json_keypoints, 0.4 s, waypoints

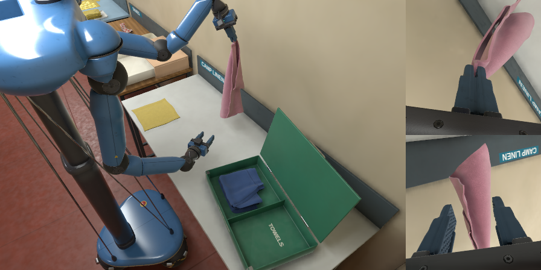R 471 -139 163, 87 48 -10, -48 88 0, 50. L 709 -30 586, 41 -17 -90, -54 74 -39, 3. Base. Camera -39 -937 1111, 37 61 -70, 83 -55 -4
{"right": {"points": [366.8, -196.3, 176.0, 488.3, -169.5, 163.4, 454.3, -107.9, 163.6]}, "left": {"points": [659.8, -8.9, 693.4, 702.4, -21.3, 581.3, 714.8, -38.2, 590.1]}, "base": [0.0, 0.0, 0.000]}

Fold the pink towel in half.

{"right": {"points": [366.9, -196.3, 176.1, 488.4, -169.5, 163.4, 454.4, -107.9, 163.5]}, "left": {"points": [660.0, -8.8, 693.7, 703.3, -22.2, 582.1, 714.3, -37.2, 590.0]}}
